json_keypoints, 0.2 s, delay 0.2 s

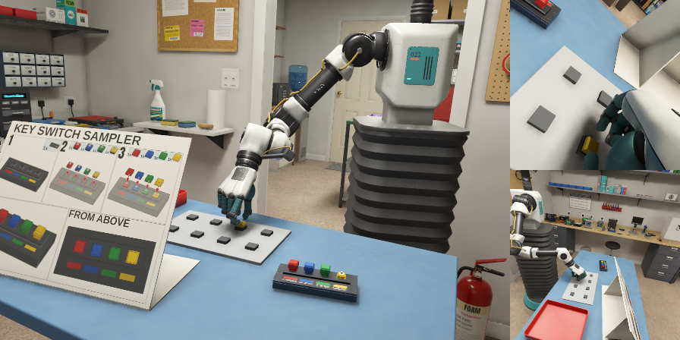R 425 -468 874, 0 0 -100, 96 -27 0, 16, tips 17 25 106, 17 69 107, 7 44 74, -10 40 66, -22 39 59. Base. Camera 1339 -319 1234, -96 -13 -23, -14 99 4
{"arm": {"points": [424.6, -467.7, 993.6, 407.4, -463.0, 873.6, 442.4, -472.7, 873.7], "thumb": [16.7, 25.0, 106.0], "index": [17.0, 68.9, 107.4], "middle": [6.6, 43.7, 74.4], "ring": [-9.7, 40.3, 65.9], "little": [-21.8, 39.3, 59.1]}, "base": [0.0, 0.0, 0.000]}

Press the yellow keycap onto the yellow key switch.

{"arm": {"points": [424.4, -467.6, 985.6, 411.5, -464.1, 865.6, 438.2, -471.6, 865.7], "thumb": [17.7, 30.0, 106.0], "index": [17.8, 60.3, 107.5], "middle": [6.6, 43.7, 73.7], "ring": [-9.9, 39.8, 66.3], "little": [-21.6, 39.3, 59.2]}}
